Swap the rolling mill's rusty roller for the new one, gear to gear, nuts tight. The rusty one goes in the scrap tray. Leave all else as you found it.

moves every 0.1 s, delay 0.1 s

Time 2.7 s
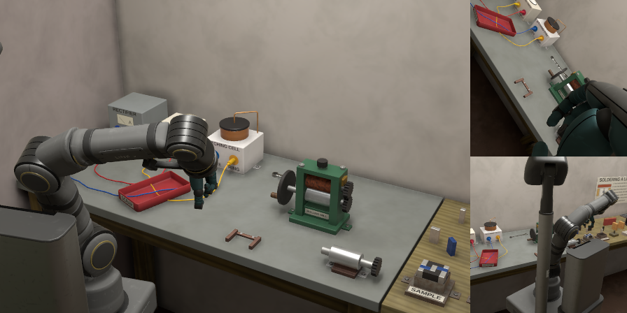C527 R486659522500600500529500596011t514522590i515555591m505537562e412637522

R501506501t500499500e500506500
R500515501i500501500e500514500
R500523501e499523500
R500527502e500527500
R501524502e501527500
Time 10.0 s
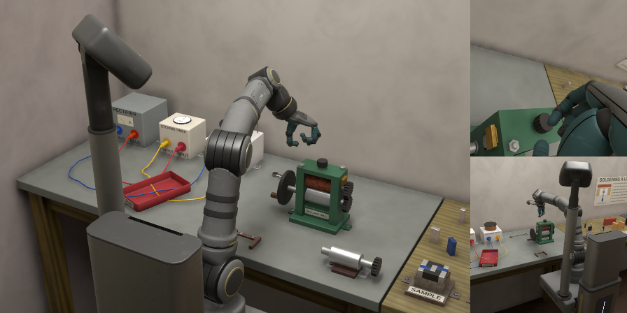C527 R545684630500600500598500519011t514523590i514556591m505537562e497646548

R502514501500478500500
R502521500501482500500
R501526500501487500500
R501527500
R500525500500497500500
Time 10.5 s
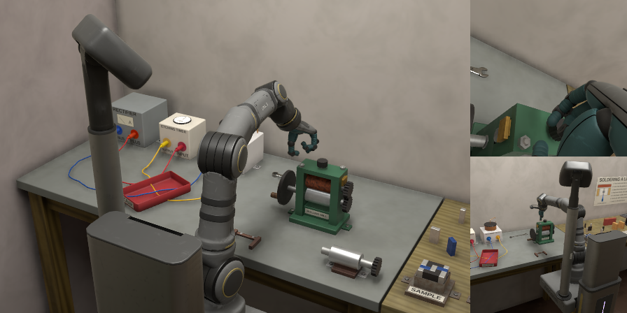C527 R545690630500600500589500546011t514522591i514556592m505536563e494644543

R501519500
R501514500
R501508500
hold
hold
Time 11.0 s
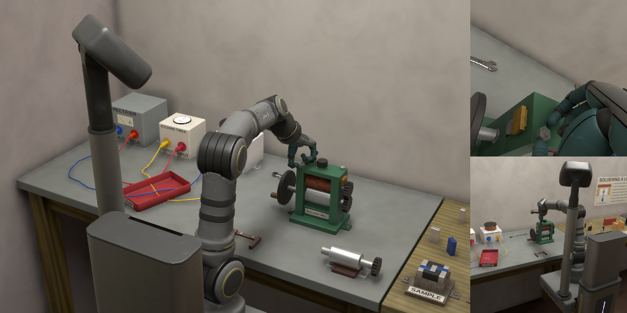C527 R545698630500600500588500548011t514522591i514556592m505536563e494644543

Rt500503500i500497500
Rt501505500i501495500
Ri501495500
Ri500495500
Rt500502500i500495500
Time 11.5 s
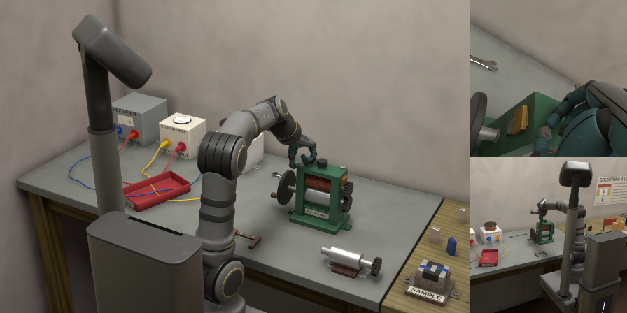C527 R545698630500600500588500548005t515526591i515551592m505536563e494644543

Ri500499500
Rt500501498i501496498m500500499
Rt501509494i502489493m500500497
Rt502516490i504483488
Rt502517490i504482488m500500497
Rt502519489i504481487m500500497
hold
Rm500500497
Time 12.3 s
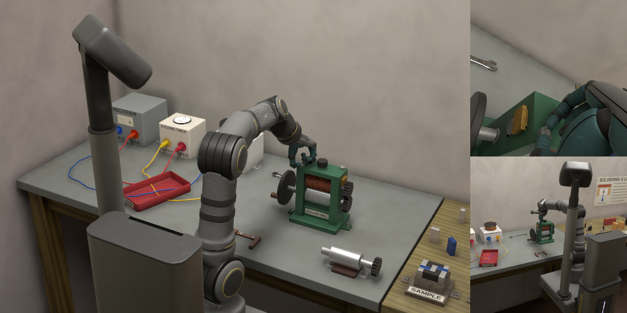C527 R545698630500600500588500548002t515528590i516549592m505537558e494644543

hold
hold
R500500500500497500500t503521487i505479484m500500498
R500500500500493500500t503521486i505478483m500500498
R500501500500485500500m500500498
R500501500500476500500m500501498
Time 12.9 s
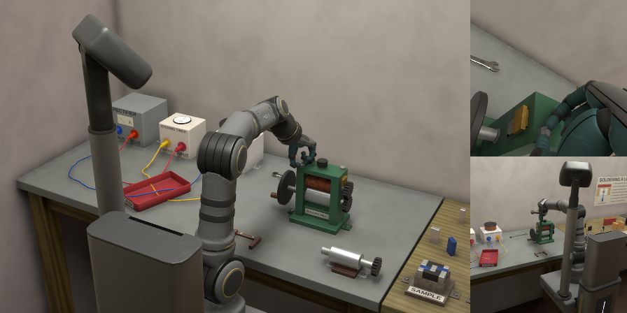C527 R545698630500600500586500551002t515528590i515549592m505537554e494644542

R500501501500463500500
R500501501500455500500
R500500501500463499500
R500500501501478499500
hold
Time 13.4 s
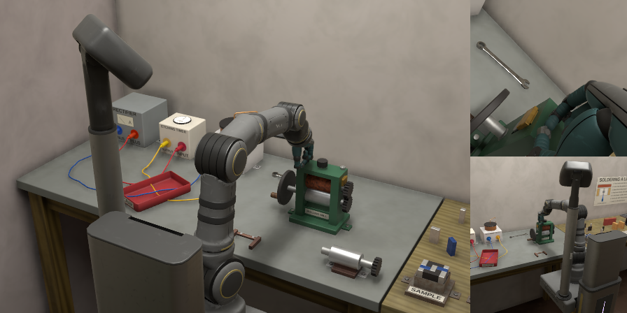C527 R545698631500600500552500585003t516528590i515549592m505538553e494644540

R500501501500498500500
hold
hold
hold
R500501501500481500500t501518489i505481485
R500500501499461501500t500515492i504483488
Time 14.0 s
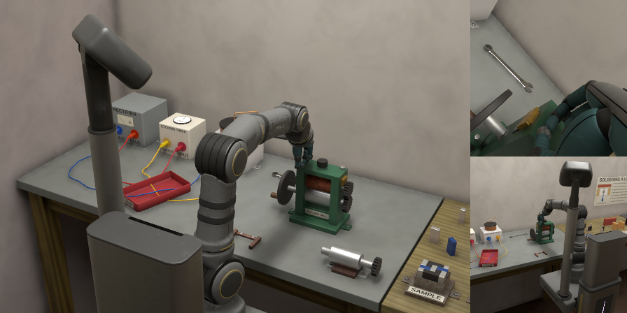C527 R545698631500600500549500587003t516528590i515549592m505538553e494644540

R500500501499444500500t500512493i504485490
R500500501500438500500t500510495i503487492
R500499501501452500500t500505498i501494497
R500498500502474500500t501500500i500500501
R504498500501493500500t501499500i500501500
